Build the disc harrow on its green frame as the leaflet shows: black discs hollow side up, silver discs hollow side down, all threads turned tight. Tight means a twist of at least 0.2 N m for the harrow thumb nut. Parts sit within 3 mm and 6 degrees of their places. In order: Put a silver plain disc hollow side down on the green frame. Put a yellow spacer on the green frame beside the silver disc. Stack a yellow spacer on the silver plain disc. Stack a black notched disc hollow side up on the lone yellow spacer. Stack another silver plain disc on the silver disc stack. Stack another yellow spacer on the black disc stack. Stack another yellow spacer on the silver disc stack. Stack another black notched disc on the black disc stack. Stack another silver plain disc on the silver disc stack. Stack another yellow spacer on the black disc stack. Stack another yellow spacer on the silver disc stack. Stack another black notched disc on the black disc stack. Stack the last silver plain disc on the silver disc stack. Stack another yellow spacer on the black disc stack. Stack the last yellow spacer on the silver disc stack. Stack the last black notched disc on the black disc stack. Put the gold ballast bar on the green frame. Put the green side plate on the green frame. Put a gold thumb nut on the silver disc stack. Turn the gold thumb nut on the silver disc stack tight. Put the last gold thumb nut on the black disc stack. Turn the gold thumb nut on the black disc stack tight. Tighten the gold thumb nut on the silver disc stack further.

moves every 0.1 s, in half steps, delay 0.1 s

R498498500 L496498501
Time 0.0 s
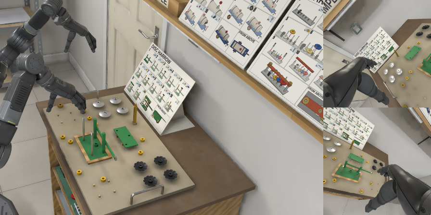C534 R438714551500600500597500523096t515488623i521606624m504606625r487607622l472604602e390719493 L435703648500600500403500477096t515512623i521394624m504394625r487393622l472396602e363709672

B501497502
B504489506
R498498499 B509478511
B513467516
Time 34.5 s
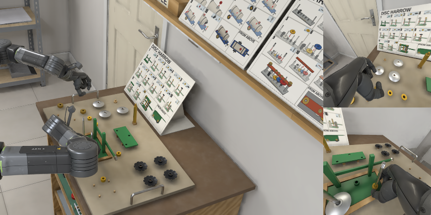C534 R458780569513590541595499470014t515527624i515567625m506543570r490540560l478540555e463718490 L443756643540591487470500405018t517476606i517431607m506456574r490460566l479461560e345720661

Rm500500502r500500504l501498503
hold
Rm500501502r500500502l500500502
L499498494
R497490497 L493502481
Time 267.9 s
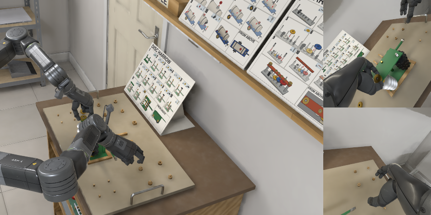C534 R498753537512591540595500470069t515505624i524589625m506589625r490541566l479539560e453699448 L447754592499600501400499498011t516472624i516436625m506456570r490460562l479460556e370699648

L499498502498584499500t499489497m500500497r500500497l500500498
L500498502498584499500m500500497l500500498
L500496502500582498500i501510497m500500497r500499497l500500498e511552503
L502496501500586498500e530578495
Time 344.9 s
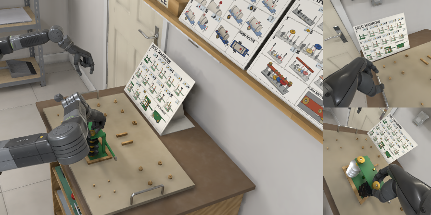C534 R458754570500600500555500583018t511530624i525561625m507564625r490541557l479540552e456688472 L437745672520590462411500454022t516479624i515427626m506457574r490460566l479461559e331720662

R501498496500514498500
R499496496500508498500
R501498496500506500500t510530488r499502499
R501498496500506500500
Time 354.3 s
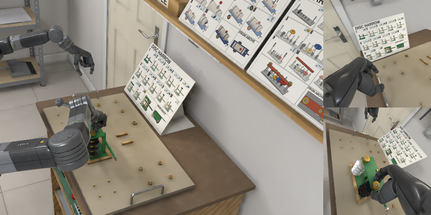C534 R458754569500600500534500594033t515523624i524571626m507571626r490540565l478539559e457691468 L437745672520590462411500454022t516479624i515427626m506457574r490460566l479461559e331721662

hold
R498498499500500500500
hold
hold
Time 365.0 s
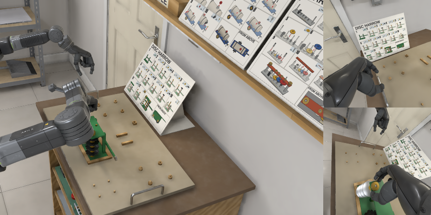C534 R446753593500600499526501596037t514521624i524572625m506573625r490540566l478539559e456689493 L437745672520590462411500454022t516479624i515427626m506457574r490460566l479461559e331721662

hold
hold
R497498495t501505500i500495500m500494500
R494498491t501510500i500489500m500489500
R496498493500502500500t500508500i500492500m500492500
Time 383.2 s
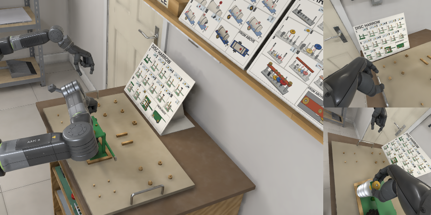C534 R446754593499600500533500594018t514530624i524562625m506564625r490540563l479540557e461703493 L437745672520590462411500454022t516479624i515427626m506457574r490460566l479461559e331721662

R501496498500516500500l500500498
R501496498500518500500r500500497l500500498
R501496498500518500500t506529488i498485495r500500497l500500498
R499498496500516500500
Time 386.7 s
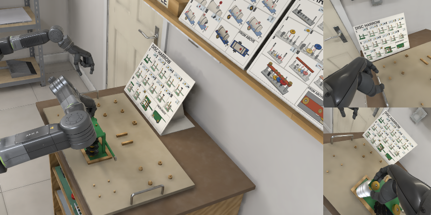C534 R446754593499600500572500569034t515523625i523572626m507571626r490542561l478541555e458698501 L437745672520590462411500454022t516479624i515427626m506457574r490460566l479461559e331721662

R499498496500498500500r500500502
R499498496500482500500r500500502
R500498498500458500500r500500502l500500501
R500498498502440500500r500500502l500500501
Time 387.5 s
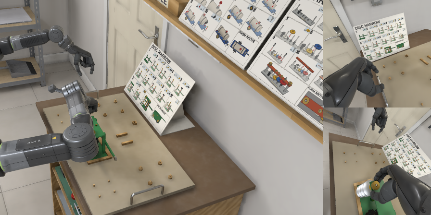C534 R447754593500600500528500596033t515522625i524571626m507571625r490541565l478539560e461703493 L437745672520590462411500454022t516479624i515427626m506457574r490460566l479461559e331721662

hold
hold
hold
hold
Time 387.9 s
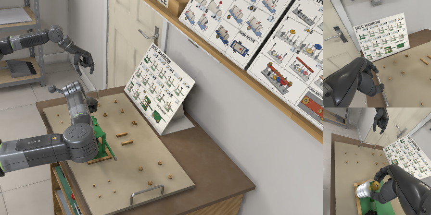C534 R446754593500600501527499596033t515522625i524571626m507571625r490540566l478539560e461704492 L437745672520590462411500454022t516479624i515427626m506457574r490460566l479461559e331721662

Rt500503500i500497500m500497500
R500500498t500506500i500494500m500494500
Ri500494500
R500498498500502500500t500505500i500494500m500494500
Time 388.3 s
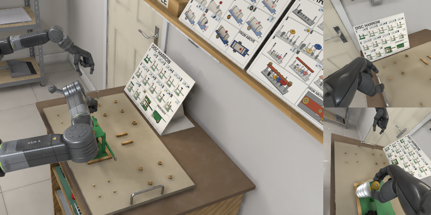C534 R446754593500600501527499596026t515526625i524567626m507567626r490540566l478539560e461704492 L437745672520590462411500454022t516479624i515427626m506457574r490460566l479461559e331721662

Rt501500500i500494500m500494500
R499498496500502500500t501502499i500498499m500499499
R499498496500504500500t501514496i499494498m499495497r500500499l500500499
R499498496500506500500t502526491i498490496m499491495r500500497l501500497
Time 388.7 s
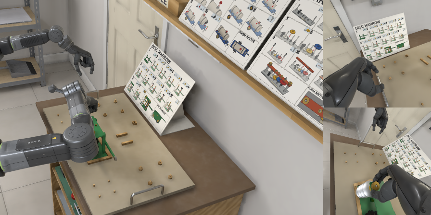C534 R446754593500600501529500596022t515526625i524563626m507563626r490540566l478539560e461704492 L437745672520590462411500454022t516479624i515427626m506457574r490460566l479461559e331721662

R499496496500510500500t504532488i498485495m499485494
R501496498500514500500r500500497l501501497
R501496498500516500500t505529489i497485495m499485494r500500497l501500497
R500496498500516500500m499485493l500500498
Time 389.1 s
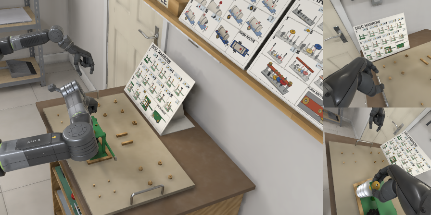C534 R446754593500600500535500594018t513530624i525562625m506564625r490540563l479539557e461703493 L437745672520590462411500454022t516479624i515427626m506457574r490460566l479461559e331721662

R500496498500518500500t507530488r500500497l500500498
R501496496500518500500
R501496496500518500500r500501497l500501498
R501496498500518498500e495486512
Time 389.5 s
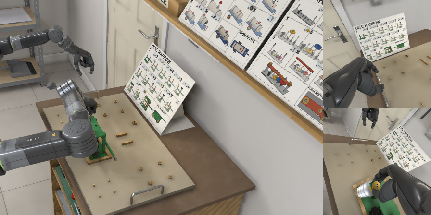C534 R446754593499600500547500589019t513530624i524562625m505564625r490540559l479540554e460702495 L437745672520590462411500454022t516479624i515427626m506457574r490460566l479461559e331721662

R501498496500518500500
R501498496500516500500i497485494r499501499l500501499
R501496498500516500500
R501496498500518500500
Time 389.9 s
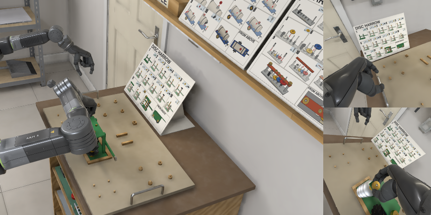C534 R446754593499600501557500582018t512530624i524562625m505563625r490541557l479541552e459700497 L437745672520590462411500454022t516479624i515427626m506457574r490460566l479461559e331721662

R501496496500518500500t509529488r500501499l500501499
R501498496500516498500
R501498496500514498500
R501496496500510500500
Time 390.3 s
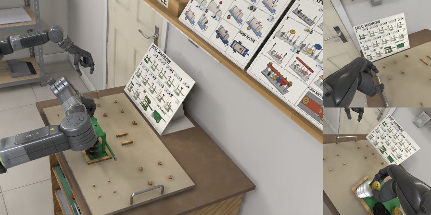C534 R446754593500600501567500574018t511530624i523562625m505563625r490542556l478542551e459698499 L437745672520590462411500454022t516479624i515427626m506457574r490460566l479461559e331721662

R501496496500508500500
R501498496500506500500
R501498496500506500500
R501496496498506500500t511529488r500501499
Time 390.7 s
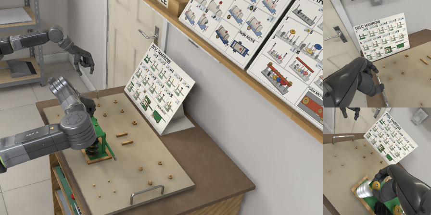C534 R446754593500600501571499571018t511530624i524562625m505563625r490542556l478542551e458698500 L437745672520590462411500454022t516479624i515427626m506457574r490460566l479461559e331721662

hold
hold
R501498496500502500500
Rt507517495i499491497m500492497
Rt500502500i500499500m500499500
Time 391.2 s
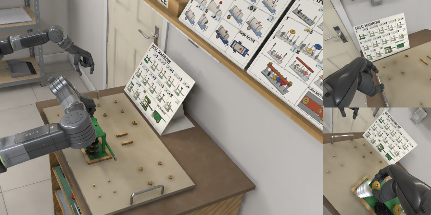C534 R446754593500600500572500569018t511530624i524562625m505564625r490543555l478542551e458698501 L437745672520590462411500454022t516479624i515427626m506457574r490460566l479461559e331721662

Rt500499500i500501500m500501500
Rt500499500i499502500m500501500
R499498496t500499500i499502500m500502500
Rt500498500i499502500m500503500
Rt502492500i500508500m500508500r500499502l500499501
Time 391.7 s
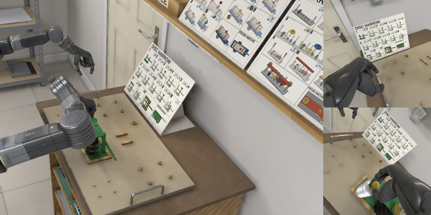C534 R447754593500600500573500569023t511527624i524565626m505565625r490543555l478542551e458698501 L437745672520590462411500454022t516479624i515427626m506457574r490460566l479461559e331721662

Rt503494500i500508500m501506500r500498506l501498505
Rt503496500i500506500r500499504l500499503
Ri500501500r500499507l501498505
Rt501500500l500499504
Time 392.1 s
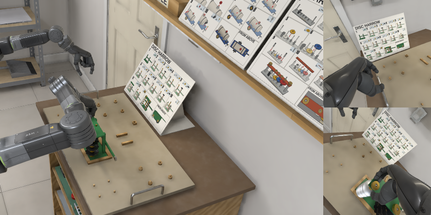C534 R447754593500600500573500569037t514521624i524573626m506572625r490541560l478541554e458698501 L437745672520590462411500454022t516479624i515427626m506457574r490460566l479461559e331721662

Rr500499505
Rr500500502l500500502
Rr500500501
Rl501500501
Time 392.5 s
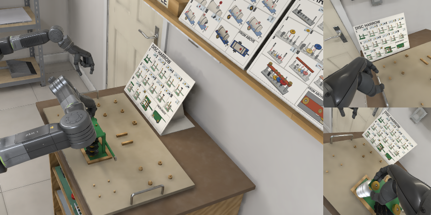C534 R447754593500600500573500569036t514521624i524572626m506572625r490540566l478539558e458698501 L437745672520590462411500454022t516479624i515427626m506457574r490460566l479461559e331721662

hold
hold
hold
hold
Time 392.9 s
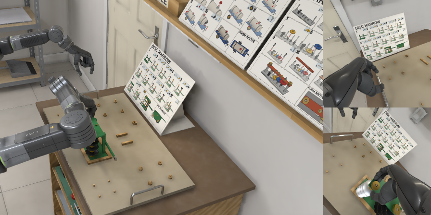C534 R446754593500600500573500569036t514521624i524572626m506572625r490541566l479539559e458698501 L437745672520590462411500454022t516479624i515427626m506457574r490460566l479461559e331721662

hold
hold
hold
hold
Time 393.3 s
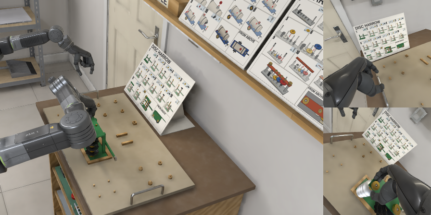C534 R446754593500600500573500569036t514521624i524572626m506572625r490541566l479539559e458698501 L437745672520590462411500454022t516479624i515427626m506457574r490460566l479461559e331721662

hold
hold
hold
hold
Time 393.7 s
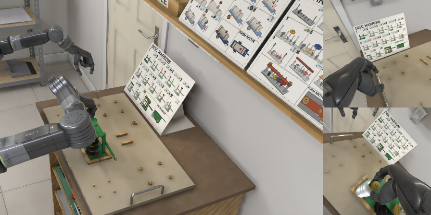C534 R446754593500600500573500569036t514521624i524572626m506572625r490541566l479539559e458698501 L437745672520590462411500454022t516479624i515427626m506457574r490460566l479461559e331721662

hold
hold
R500490498
R500480498
R499472496
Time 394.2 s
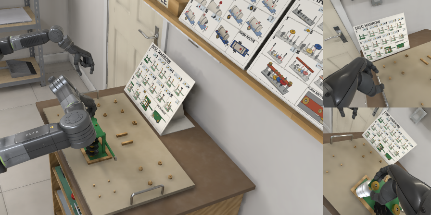C534 R447753593500600500573500569036t514521624i524572626m506572625r490541566l479539559e458697501 L437745672520590462411500454022t516479624i515427626m506457574r490460566l479461559e331721662

R502468493502502500500
R517468477504508501500
R535470458507516502500
R552476442511526503500
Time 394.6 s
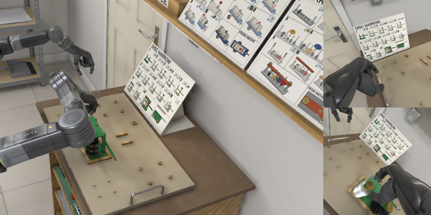C534 R449746590499600502575499566036t514521624i524572626m506572625r490541566l479539559e458695498 L437745672520590462411500454022t516479624i515427626m506457574r490460566l479461559e331721662

R557484432513532503500
R557492432513532503500
R555496437513534503500
R551498440513534503500e501504438
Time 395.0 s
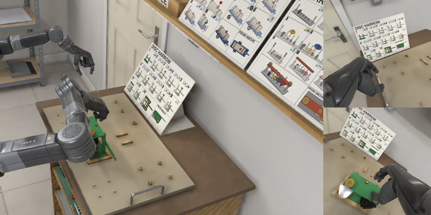C534 R461744577499599512588496546036t514521624i524572626m506572625r490541566l479539559e460696483 L437745672520590462411500454022t516479624i515427626m506457574r490460566l479461559e331721662

R548498443513532503500
R548498443515532502500
R548502443513534503500
R550504442513534503500
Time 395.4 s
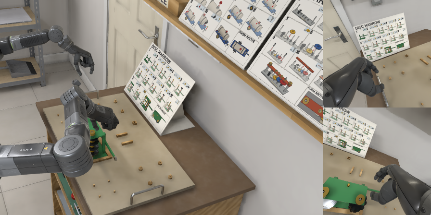C534 R472744565501597523597494523036t514521624i524572626m506572625r490541566l479539559e460698471 L437745672520590462411500454022t516479624i515427626m506457574r490460566l479461559e331721662

R548504443513532503500
R547506441515534502500
R549506440513534503500
R549510440513532503500
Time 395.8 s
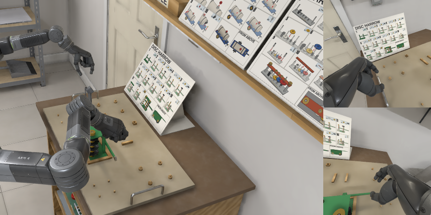C534 R483745553505594533600495497036t514521624i524572626m506572625r490541566l479539559e459702460 L437745672520590462411500454022t516479624i515427626m506457574r490460566l479461559e331721662

R548512443513528503500
R545514448511524503500
R540514453509520502500
R530516464504514501500
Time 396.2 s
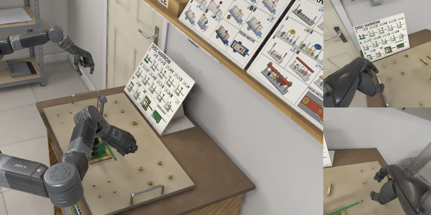C534 R493748542510591539597499477036t514521624i524572626m506572625r490541566l479539559e456706451 L437745672520590462411500454022t516479624i515427626m506457574r490460566l479461559e331721662

R522518472502510501500
R514516482502506500500
R506512490e498502492
R501508496e499498496
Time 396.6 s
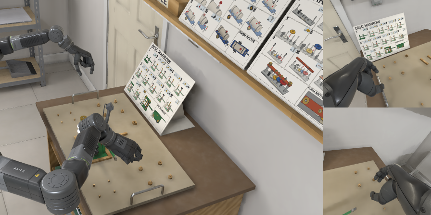C534 R498752537512591541595500470036t514521624i524572626m506572625r490541566l479539559e455709447 L437745672520590462411500454022t516479624i515427626m506457574r490460566l479461559e331721662

hold
hold
hold
hold
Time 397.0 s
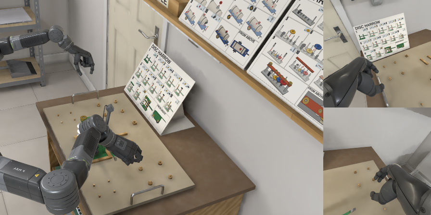C534 R498753537513591541596500470036t514521624i524572626m506572625r490541566l479539559e455709446 L437745672520590462411500454022t516479624i515427626m506457574r490460566l479461559e331721662

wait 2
R500498500
hold
R498498500
hold
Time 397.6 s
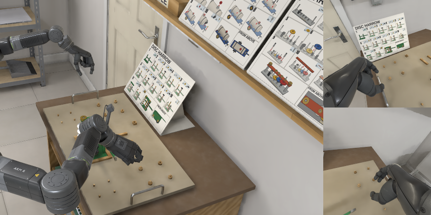C534 R498753537513591540595500470036t514521624i524572626m506572625r490541566l479539559e455709447 L437745672520590462411500454022t516479624i515427626m506457574r490460566l479461559e331721662

hold
hold
hold
hold
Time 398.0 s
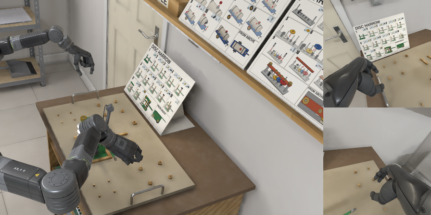C534 R498753537513591540596500470036t514521624i524572626m506572625r490541566l479539559e455709447 L437745672520590462411500454022t516479624i515427626m506457574r490460566l479461559e331721662

hold
hold
hold
hold
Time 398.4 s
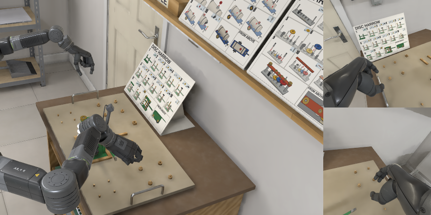C534 R498753537513591540596500470036t514521624i524572626m506572625r490541566l479539559e455709447 L437745672520590462411500454022t516479624i515427626m506457574r490460566l479461559e331721662

done
